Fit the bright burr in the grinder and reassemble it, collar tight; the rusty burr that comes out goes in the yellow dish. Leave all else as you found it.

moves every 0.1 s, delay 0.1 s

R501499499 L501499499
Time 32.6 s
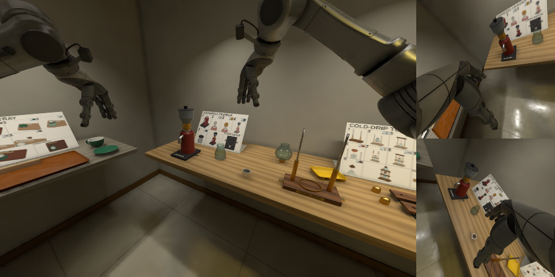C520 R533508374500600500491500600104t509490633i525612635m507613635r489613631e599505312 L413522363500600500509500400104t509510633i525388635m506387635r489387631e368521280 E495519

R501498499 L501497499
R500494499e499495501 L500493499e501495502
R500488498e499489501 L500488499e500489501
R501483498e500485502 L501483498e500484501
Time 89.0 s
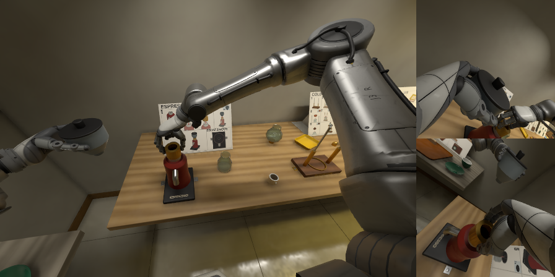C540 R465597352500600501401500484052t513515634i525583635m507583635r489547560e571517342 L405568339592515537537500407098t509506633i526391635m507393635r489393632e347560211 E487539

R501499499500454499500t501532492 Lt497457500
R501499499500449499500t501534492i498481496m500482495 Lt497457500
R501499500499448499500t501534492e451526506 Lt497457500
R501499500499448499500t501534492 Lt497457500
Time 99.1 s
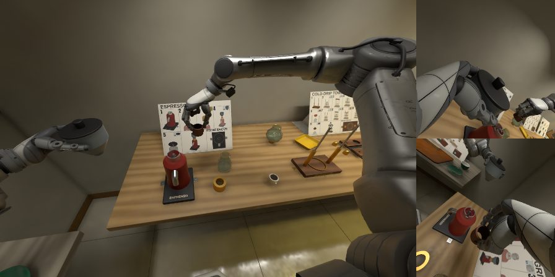C540 R492579371499600500400499492035t514523634i527575635m506574635r488547560e595519334 L405569338592515537537500407098t509506633i526391635m507393635r489393632e347561211 E487539

R551488532500513500500t501527493i498485496e523500487 Lt497456500
R551488532500513500500t501527493e520500488 Lt497456500
R551487532500513499500t501526493e516500489 Lt497456500
R551487532500512499500t501526493m500489496e513500490 Lt497456500
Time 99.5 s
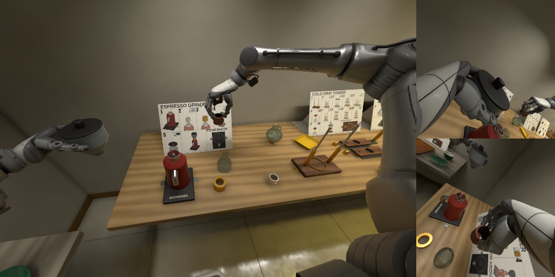C540 R514574385499600500401499512036t514523634i526575636m507574635r488547560e606519328 L405569338592515537537500407098t509506633i526391635m507393635r489393632e347561211 E487539

R550487532501512500500t501528492m500488496e511500492 Lt497456500
R550487532501513499500t502530491i497483495m500487495e508500494 Lt497456500
R550487531500513499500t502531491m500486495e505501496 Lt497456500
R546488529500512499500t502531491e502502499 Lt497456500
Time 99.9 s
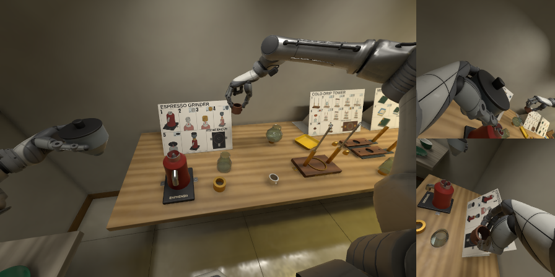C540 R536569400499600500405499530035t514523634i526575636m507574635r488547560e612519323 L405569338592515537537500407098t509506633i526391635m507393635r489393632e347561211 E487539

R540490525501510499500t502531491m499486495e499501501 Lt497456500
R531492519501508499500t502531491 Lt497456500
R521493513501506500500t502531491 Lt497456500
R511496507t502531491 Lt497456500
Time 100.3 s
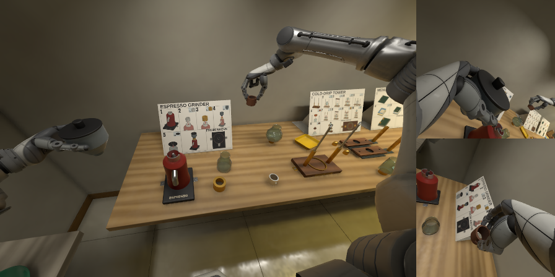C540 R554565411499600500411500545035t514523634i526575636m506574635r488547560e613519322 L405568338592515537537500407098t509506633i526391635m507393635r489393632e347560211 E487539

R504498501500501499500t502530491 Lt497456500
Rt502530491m500487495 Lt498456500
Rt502531491 Lt498456500
Rt502531491 Lt498456500
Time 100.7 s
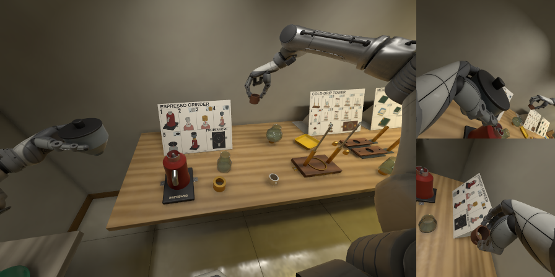C540 R557565413500600500412500547035t514523634i526575636m506574635r488547560e613519323 L405568338592515537537500407098t509506633i526391635m507393635r489393632e347560211 E487539

Rt501531491 Lt498456500
Rt501531491 Lt498456500
R499499499t501531491 Lt498456500
Rt501530491 Lt498456500
Rt501530491 Lt498456500
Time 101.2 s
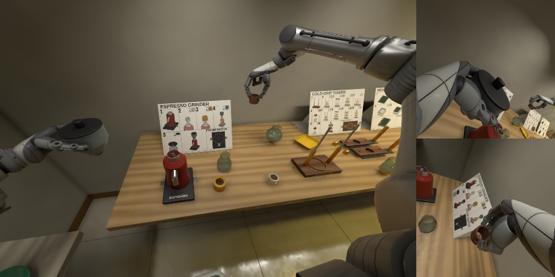C540 R556565413500600500412500547035t514523634i526575636m506574635r488547560e613519323 L405568338592515537537500407098t509506633i526391635m507393635r489393632e347560211 E487539

Rt501531491 Lt498456500
R501498498t501531491 Lt498456500
Rt501531491 Lt498456500 B500499500
Rt501531491 Lt498456500 B500494500
Rt501531491 Lt498456500 B499486500
Rt501530491 Lt498456500 B498477500
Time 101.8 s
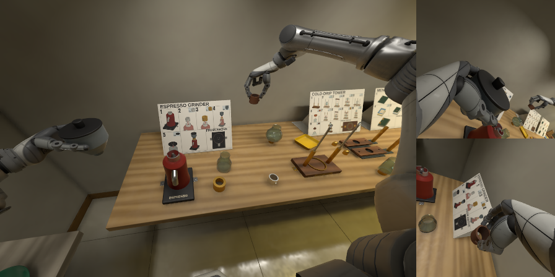C540 R556564413500600500412500547035t514523634i526575636m506574635r488547560e614519323 L405569338592515537537500407098t509506633i526391635m507393635r489393632e348560211 E487539

Rt501530491 Lt498456500 B498467500
Rt501531491 Lt498456500 B498459500
Rt501531491 Lt498456500 B497452500
Rt501531491 Lt498456500 B497446500
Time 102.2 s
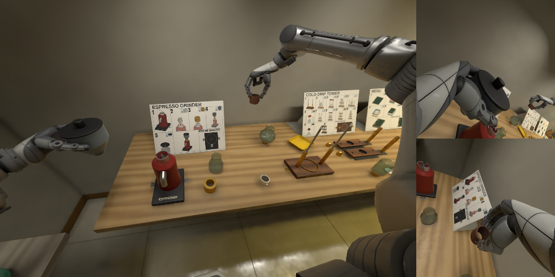C540 R557564413500600500412500547035t514523634i526575636m506574635r488547560e614519323 L405568338592515537537500407098t509506633i526391635m507393635r489393632e348560211 E487539

Rt501531491 Lt498456500 B497441500
Rt501530491 Lt498456500 B496436500
Rt500530491 Lt498456500 B496433500
Rt500531491 Lt498456500 B496431500
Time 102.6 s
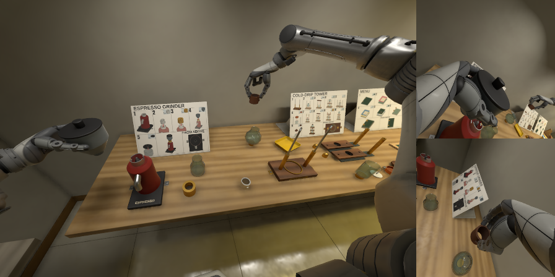C540 R556564413500600500412500547035t514523634i526575636m506574635r488547560e614519323 L405569338592515537537500407098t509506633i526391635m507393635r489393632e348560211 E487539

Rt500531491 Lt498456500 B496431500
Rt500531491 Lt498456500 B496431500
Rt500531491 Lt498456500i498520503 B496433500
Rt500531491 Lt498456500 B496436500
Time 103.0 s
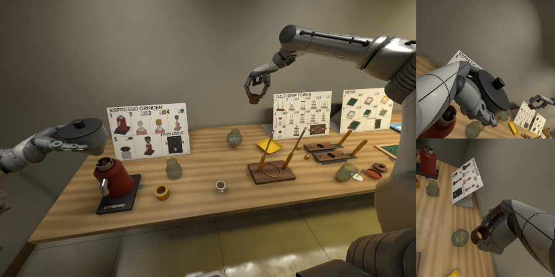C540 R556565413500600500412500547035t514523634i526575636m506574635r488547560e613519323 L405568338592515537537500407098t509506633i526391635m507393635r489393632e347560211 E487539

R499498498t500530491 Lt498456500 B496440500
Rt500530491 Lt498456500 B496446500
Rt500531491 Lt498456500 B497453500
Rt500531491 Lt498456500 B498459500
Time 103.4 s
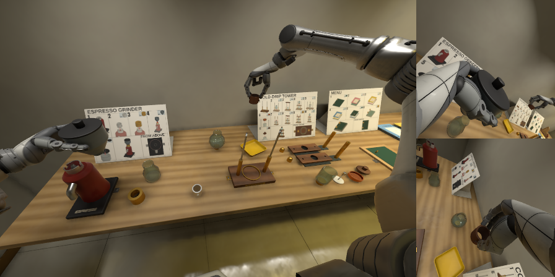C540 R556565413500600500412500547035t514523634i526575636m506574635r488547560e612519323 L405568338592515537537500407098t509506633i525391635m507393635r489393632e346560210 E487539

Rt500531491 Lt498456500 B498467500
Rt500531491 Lt498456500 B498476500
Rt500531491 Lt498456500 B499485500
Rt500530491 Lt497456500
